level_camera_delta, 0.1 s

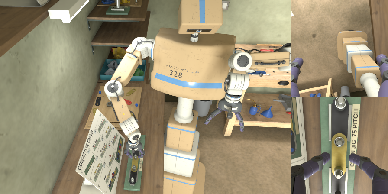R -66 1087 808, 1 99 13, 100 0 -9, 32, tips 0 -25 146, 0 24 146. L 340 717 696, 0 100 0, -96 0 28, 126, tips 0 75 146, 0 -74 147. Base. Camera 1160, 0 63 78, 100 0 0

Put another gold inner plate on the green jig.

R495488547502504500499t500500500i500501500 L499500501500500500500 B500500500
